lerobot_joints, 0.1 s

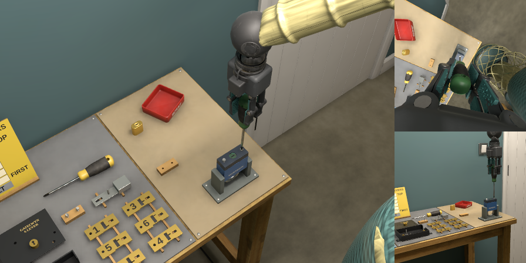R joints 154 -3 51 108 -23 -55 124, 529 187 292, 1 -1 -100, -88 -47 0, 31. Torso joints 611. Camera -180 530 1262, 57 -18 -80, -31 -95 0
{"j1.pos": 154.3, "j2.pos": -2.9, "j3.pos": 50.6, "j4.pos": 107.8, "j5.pos": -22.9, "j6.pos": -55.5, "j7.pos": 123.7, "grip.pos": 28, "t1.pos": 611.1}

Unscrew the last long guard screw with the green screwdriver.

{"j1.pos": 148.7, "j2.pos": 1.1, "j3.pos": 55.7, "j4.pos": 107.7, "j5.pos": -31.1, "j6.pos": -58.5, "j7.pos": 102.7, "grip.pos": 15, "t1.pos": 611.2}
